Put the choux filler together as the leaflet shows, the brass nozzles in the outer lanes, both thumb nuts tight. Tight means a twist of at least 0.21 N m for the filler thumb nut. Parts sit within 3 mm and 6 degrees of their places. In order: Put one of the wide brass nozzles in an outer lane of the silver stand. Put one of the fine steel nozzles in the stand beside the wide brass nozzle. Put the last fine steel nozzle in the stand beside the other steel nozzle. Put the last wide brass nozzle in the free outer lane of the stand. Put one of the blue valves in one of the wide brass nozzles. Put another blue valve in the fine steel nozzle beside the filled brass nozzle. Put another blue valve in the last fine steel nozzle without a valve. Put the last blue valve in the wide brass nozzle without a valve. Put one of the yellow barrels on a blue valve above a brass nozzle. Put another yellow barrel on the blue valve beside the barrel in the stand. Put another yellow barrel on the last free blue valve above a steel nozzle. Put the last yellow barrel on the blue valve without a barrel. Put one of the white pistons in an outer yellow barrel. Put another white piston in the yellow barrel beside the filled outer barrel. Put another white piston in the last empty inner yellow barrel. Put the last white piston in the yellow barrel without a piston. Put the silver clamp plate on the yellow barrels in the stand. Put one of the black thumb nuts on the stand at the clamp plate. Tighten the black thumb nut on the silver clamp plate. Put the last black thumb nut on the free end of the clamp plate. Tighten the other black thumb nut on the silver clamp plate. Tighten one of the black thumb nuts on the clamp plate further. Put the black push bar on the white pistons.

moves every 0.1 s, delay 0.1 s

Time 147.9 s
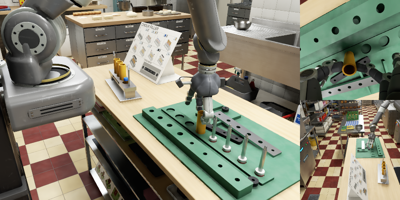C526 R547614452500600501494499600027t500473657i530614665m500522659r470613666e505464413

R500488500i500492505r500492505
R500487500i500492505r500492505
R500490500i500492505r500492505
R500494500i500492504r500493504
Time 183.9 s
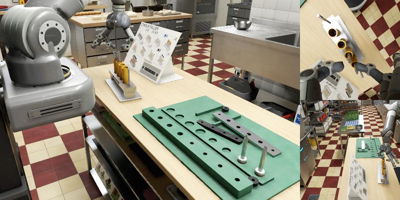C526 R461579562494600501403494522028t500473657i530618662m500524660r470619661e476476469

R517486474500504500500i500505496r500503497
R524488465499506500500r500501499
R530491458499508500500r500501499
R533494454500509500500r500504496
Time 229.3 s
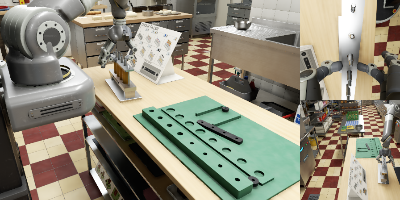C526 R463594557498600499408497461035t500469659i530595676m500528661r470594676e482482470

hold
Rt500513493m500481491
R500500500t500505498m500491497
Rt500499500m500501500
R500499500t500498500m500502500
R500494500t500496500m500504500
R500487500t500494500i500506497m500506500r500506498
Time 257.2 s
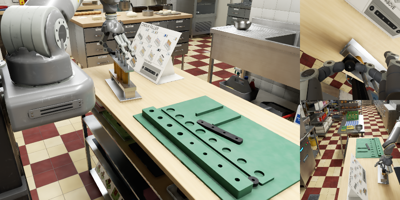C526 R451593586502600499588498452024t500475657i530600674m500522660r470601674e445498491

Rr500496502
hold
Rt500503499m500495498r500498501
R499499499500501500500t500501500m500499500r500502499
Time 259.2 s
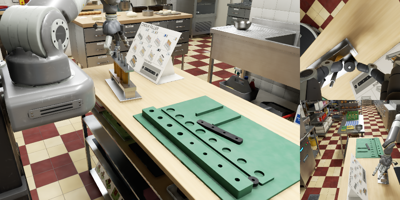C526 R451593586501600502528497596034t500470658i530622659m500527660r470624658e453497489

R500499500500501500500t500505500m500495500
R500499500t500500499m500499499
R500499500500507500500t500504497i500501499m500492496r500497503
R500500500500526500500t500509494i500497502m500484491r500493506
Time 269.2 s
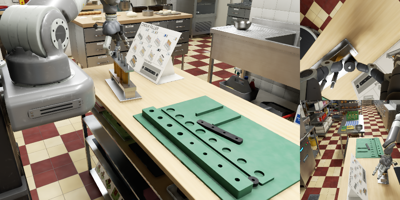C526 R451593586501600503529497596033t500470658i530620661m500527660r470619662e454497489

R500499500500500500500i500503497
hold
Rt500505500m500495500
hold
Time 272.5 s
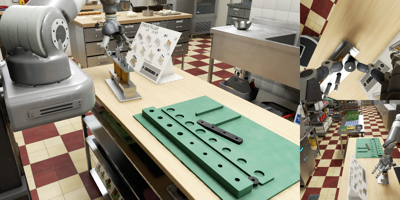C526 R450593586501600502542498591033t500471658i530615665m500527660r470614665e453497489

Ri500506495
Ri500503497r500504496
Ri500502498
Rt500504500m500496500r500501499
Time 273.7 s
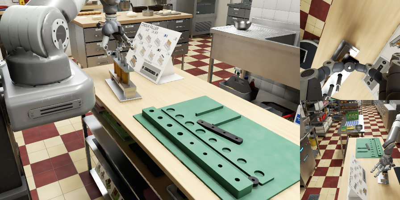C526 R451593586502600502566498575024t500474657i530615665m500521658r470618662e452497490

R500498499500549500500t500512496i500496503m500482492r500492506
R500498499500549500500t500511495i500499501m500483492r500492505e495501501
R500499499500549499500t500510496m500484493r500492505
R500499499500550499500t500509496m500485493r500492505
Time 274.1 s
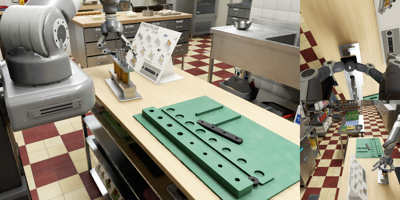C526 R451593586502600500600498508024t500475657i530608670m500522659r470609669e449498490

R500499499501549500500t500507496m500487494r500492505
R500500499501531500500t500507497m500488495r500493504
R500499499500510500500i500499500
Rt500507497m500489495
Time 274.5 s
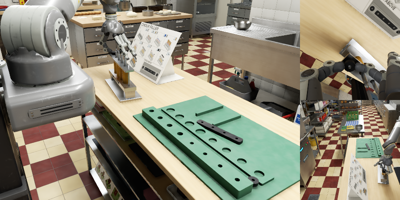C526 R451593586502600499588497452024t500475658i530608670m500522660r470600674e446498491

Ri500499500r500498501
Rt500506497i500495503
Ri500493504
Rt500503499i500497502m500494498
R500500500500501500500t500501500i500503498m500499500r500501500
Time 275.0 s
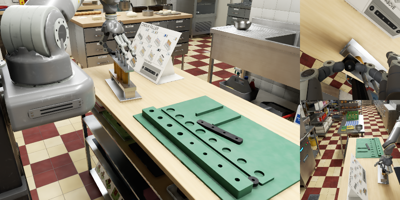C526 R451593586502600499588497453024t500475658i530603673m500522660r470598675e446498491

R500500500500491500500t500499500i500505497m500501500
R500500500500469500500t500497500m500502500
R500500500500454500500t500496500m500503500
R500500500500450500500
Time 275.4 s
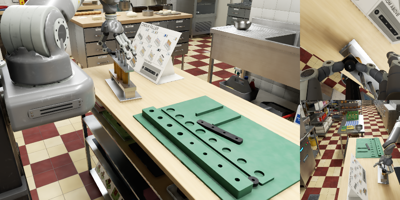C526 R451593586503600499596497473028t500473658i530606671m500524660r470599675e446498491

R500499500500450500500t500498500i500503498r500503498
R500499500500450500500i500510493r500511493
R500500500500450500500i500513490r500513492e512500498
R500500500500451500500t500501500i500513490r500514490
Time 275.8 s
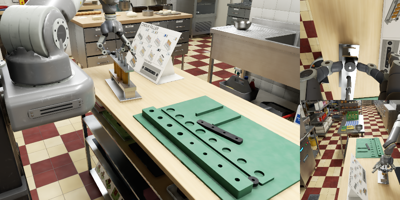C526 R451593586503600501587497549033t500470658i530609669m500526660r470602673e449497490

R501500500499452500500t500501500i500509493r500513490
R500499500499459500500i500506495r500512490
R500500500500478501500r500509493
R500500499500494501500r500506495
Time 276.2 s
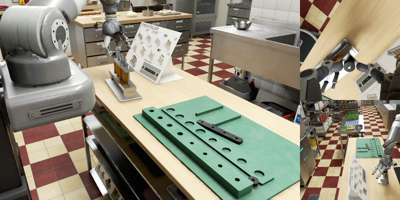C526 R451593586501600502533497594032t500471658i530623658m500526660r470619662e453498489

Ri500501499
hold
Rt500505500m500494499
hold
R500500499500501499500m500495500
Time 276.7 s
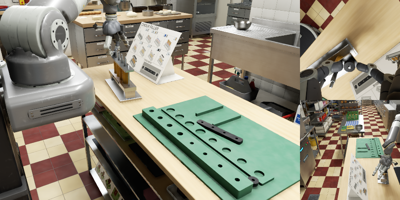C526 R451593586501600502528498596031t500472658i530624657m500526660r470625657e454497489

Rt500501499i500500501m500497499r500499501
R500500500500507500500t500505497i500495505m500489495r500495505
R500500500500526500500t500510495i500493506m500482490r500493506
R500500499500543500500t500510495i500491508r500493506
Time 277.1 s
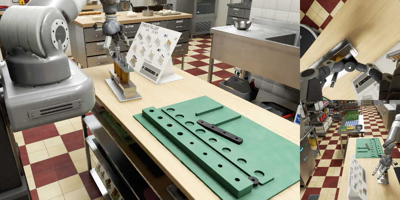C526 R451593586501600502533497594025t500474658i530624657m500522660r470624658e453497489

R500500499501549500500t500511496i500491507m500483492r500492506
R500499499501549500500t500509496i500493505m500484493r500492506
R500499499500549500500t500508497i500494504m500485494r500492506
R500499499500549500500i500495504m500486494r500492505
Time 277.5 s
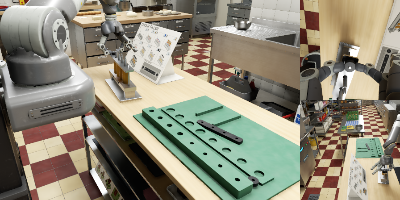C526 R451593586502600501587497550023t500476657i530612667m500521659r470614665e450497490

R500499499501550500500t500506498i500494503m500488495r500492505
R500500499501551500500i500495503m500489495r500493504e496501501
R500500499500546500500t500505498i500496502r500493504
R499500499500526500500i500495503m500490496r500494503
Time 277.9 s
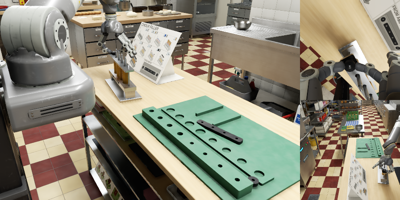C526 R451593586503600500597497474023t500475658i530605672m500522660r470605671e447498491

R499500499500508500500t500505498m500491496r500495502
Ri500496502r500496502
Rr500496502
Rt500503498m500494497
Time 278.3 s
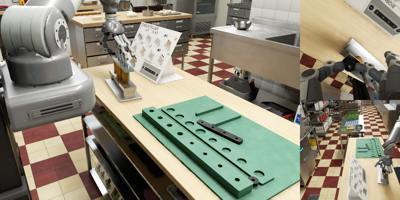C526 R451593586502600499587498451023t500475658i530600674m500522660r470598675e446499491

Rt500501499i500501500m500498499r500501500
R499500499500495500500t500499500m500501500r500502499
R499500499500475500500t500498500m500502500
R500500499500456500500t500496500m500503500
R500500500500449500500t500496500
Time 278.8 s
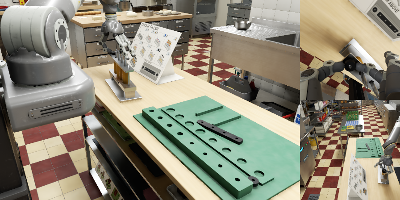C526 R451593586502600499594497467027t500474658i530601674m500524660r470598675e446498491

R500500501500449500500t500498500
R500500500500450500500i500509494m500502499r500510494
R500499500500451500500
R500499500500451500500i500509494m500501500r500510494
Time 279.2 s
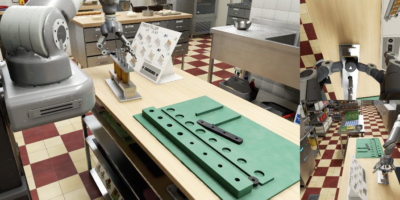C526 R451593586503600501590497543032t500471657i530602674m500526660r470600674e449497490

R500500500500451500500i500511492r500512492
R501500500500455500500i500512491r500512492e511502500
R500500500500471500500i500511491r500512491
R501500500i500508494r500509493
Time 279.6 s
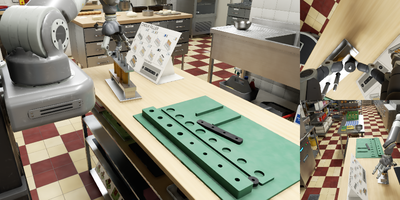C526 R450593586501600503537497593033t500471657i530616664m500528660r470615665e453497489

Ri500505496r500506495
hold
Rt500503500i500501499m500497500r500502498
R500499500t500505500m500495500r500501499
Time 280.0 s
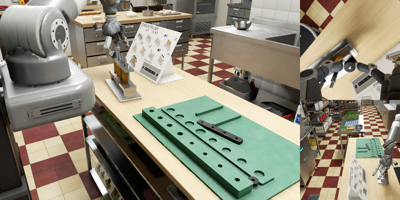C526 R451593586501600503528497596033t500471657i530623658m500528660r470624658e454497489

Rm500495500
Rt500500501m500495500
R500499500500503501500t500501499i500501499m500495498r500498501
R500500500500520501500t500507496i500498502m500487493r500493506
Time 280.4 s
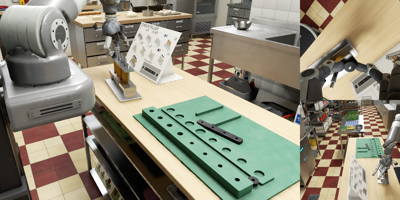C526 R451593586501600503529497596026t500474658i530623659m500523660r470624657e454497489

R500500500499539500500t500513493i500494505m500480488r500493506
R500499500500547500500t500511495i500491507m500483491r500492506
R500499499500549500500t500512495i500491507m500483492r500492506
R500498499500549500500t500510496i500494505m500485493r500492506
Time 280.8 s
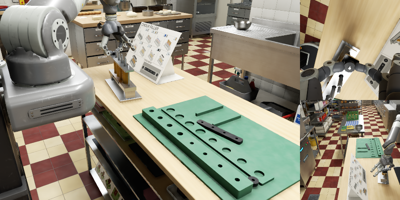C526 R451593586501600502571498570023t500475657i530616665m500521659r470617663e451497490

R500499499500549499500i500497502m500486494r500492505
R500499499500549499500t500508496m500487494r500492505
R500499499500550500500t500507497i500498501m500488495r500492505
R500499499500550500500t500506497i500497502m500489495r500492505e497503501
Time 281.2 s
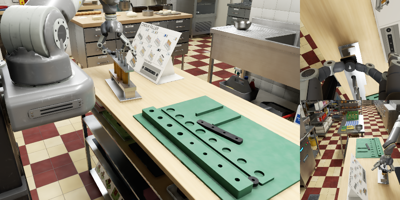C526 R451593586502600500600498500023t500476657i530609670m500522660r470607670e447498491

R500499499500534500500i500497502m500490496r500492504
Rt500505498i500496502m500491496r500494503
Ri500498501r500496502
Rr500496502
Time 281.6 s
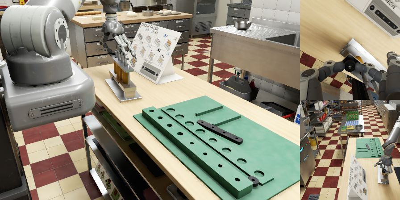C526 R451593586502600498588498452023t500475657i530605672m500522660r470598675e446499491

R499499499500500500500t500504498i500498501m500493497r500497501
Rt500502499i500499501m500497499r500500499
Rt500499500i500499500m500501500r500502499
R499500499500483500500t500498500i500501500m500501500r500503499
R500500500501461500500t500497500m500502500
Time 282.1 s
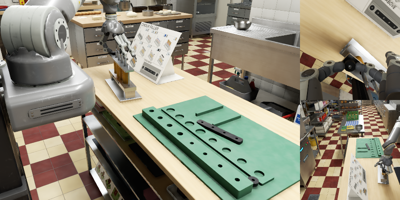C526 R451593586502600498588498452025t500475658i530603673m500523660r470596675e446499491

R500500500501450500500t500496500m500503500
R500500500500449500500i500499500
R500500500500450500500m500502499
R500499500500451500500t500499500i500503498r500510495
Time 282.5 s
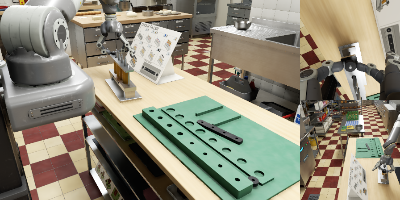C526 R450593586502600501598498520032t500471658i530604673m500526661r470598675e449497490

R500499500500451500500i500516489r500517490
R501500500500451500500i500518488r500516490
R501500500500452500500r500514490
R500500500500466500500i500514489r500512491
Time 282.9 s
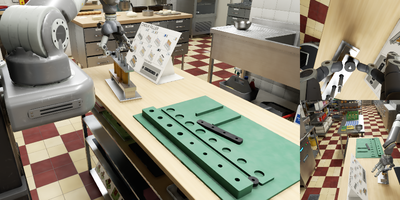C526 R451593586501600502556497583034t500470657i530610669m500527660r470612667e452497489

R500500500500486500500i500509492r500509493
Ri500505496r500505495
Ri500505496
Rt500501500r500501499
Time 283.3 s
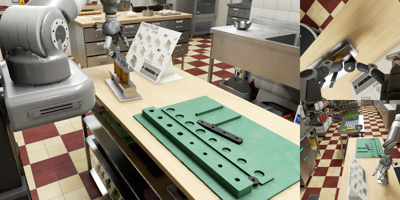C526 R450593586501600503528497596034t500470657i530620661m500527660r470624658e454497489

Rt500505500i500503497m500495500
hold
R501500500
R501499500499501500500t500499500m500500499
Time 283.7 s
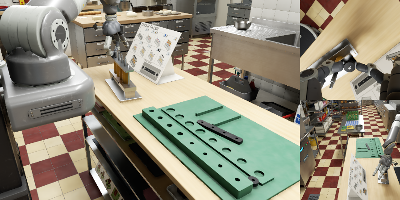C526 R450593586501600503528497596028t500473658i530622659m500524660r470622659e453497489

R501500500499514500500t500505497i500501499m500491495r500499500
R501500500500534500500t500511494i500497502m500482490r500496503
R500499499500546500500t500514493i500494505m500478489r500493506e496499500
R500499499500549499500i500493506m500481490r500494505
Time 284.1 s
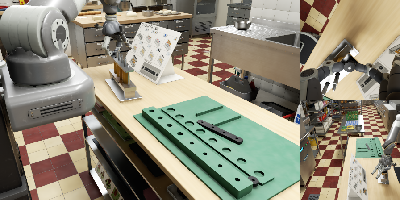C526 R451593586501600502552498585025t500474657i530619662m500521658r470618662e452498490

R500499499500549500500i500495504m500480491r500495504
R500499499501549500500t500512495i500495503m500481492r500495503
R500499499500549500500t500511496i500496503m500483493r500496503
R500499499500550500500t500510496m500484493r500498501
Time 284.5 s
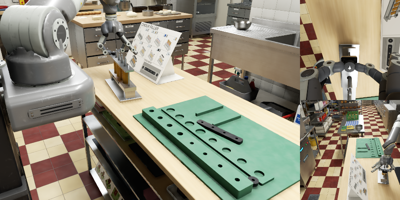C526 R451593586502600500597498525023t500475657i530611668m500521659r470610669e449498490

R500499499500551499500t500509496m500486493
R500499499500539499500t500508496i500501499m500487494
R500500499500518500500t500507497m500488495r500503498
Rm500489495
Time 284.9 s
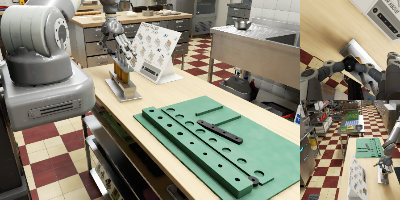C526 R451593586502600498589497455024t500475657i530608670m500521659r470604673e445499491

hold
Rt500506497m500490495
Rt500503499i500502499m500495498r500502499
Rt500500501i500501500m500499500r500499500
R499500500500489500500t500499500m500501500
